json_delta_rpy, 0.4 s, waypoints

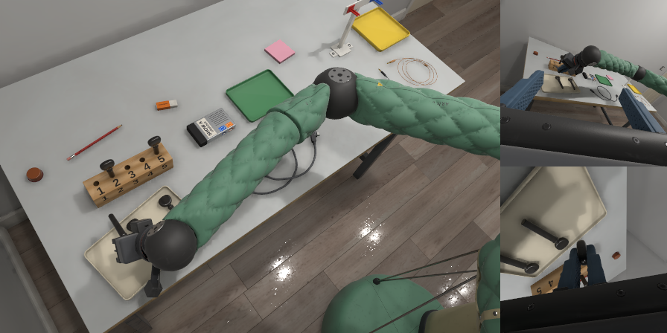R 947 125 117, 56 -11 -82, 66 66 37, 11. L 693 475 331, 51 -86 -7, -82 -50 28, 110. Camera 721 310 933, 3 -48 -88, -95 -28 12

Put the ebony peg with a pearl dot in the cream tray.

{"right": {"position": {"x": -15.4, "y": 28.3, "z": -42.4}, "rotation": {"roll": -11.7, "pitch": -3.0, "yaw": 10.2}, "grip": 0.00}, "left": {"position": {"x": -0.1, "y": 0.0, "z": 0.1}, "rotation": {"roll": 0.0, "pitch": -0.1, "yaw": 0.0}}}
